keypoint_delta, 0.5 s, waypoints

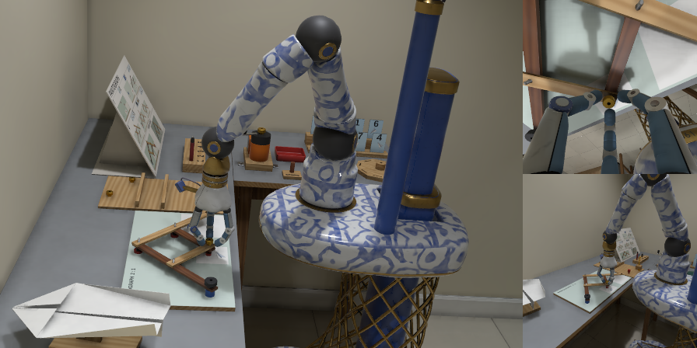R -43 805 1413, 0 100 1, 81 0 58, 27, tips 0 -21 147, 18 11 147, -18 11 147. Base. Camera 862, 4 40 91, 99 -10 0

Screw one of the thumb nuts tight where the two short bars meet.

R500500501548500475451499521t500500500i500500500m499499500 B500500500
